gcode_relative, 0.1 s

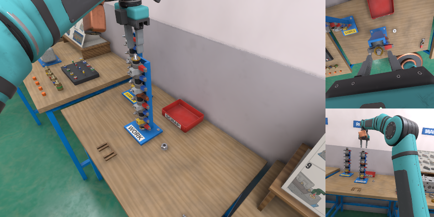R 660 446 400, 1 -1 -100, 11 -99 1, 44. Base. Camera 406 -83 633, 43 63 -65, 82 -57 0

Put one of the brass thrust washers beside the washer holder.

G91 G1 X0.2 Y0.0 Z-8.3
